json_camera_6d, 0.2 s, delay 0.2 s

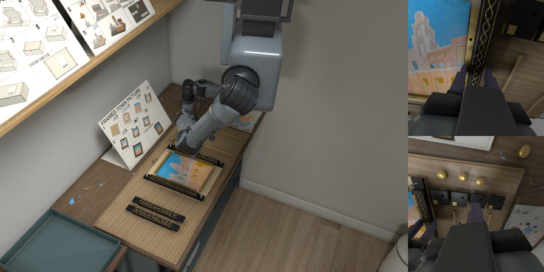R -86 -98 1978, -2 74 68, 14 -67 73, 0. L -46 90 1868, -2 74 68, 43 -61 67, 42. Base. Camera 1370, 2 -74 -68
{"right": {"position": [-0.086, -0.098, 1.978], "rotation": [-0.989, -0.112, 0.092, 0.144, -0.668, 0.730], "gripper": 0.000}, "left": {"position": [-0.046, 0.090, 1.868], "rotation": [-0.905, -0.303, 0.300, 0.426, -0.607, 0.672], "gripper": 0.042}, "base": [0.000, 0.000, 0.000]}

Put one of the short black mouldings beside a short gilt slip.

{"right": {"position": [-0.086, -0.098, 1.978], "rotation": [-0.989, -0.112, 0.092, 0.144, -0.668, 0.730], "gripper": 0.000}, "left": {"position": [-0.054, 0.075, 1.832], "rotation": [-0.904, -0.303, 0.300, 0.426, -0.606, 0.671], "gripper": 0.042}, "base": [0.000, 0.000, 0.000]}
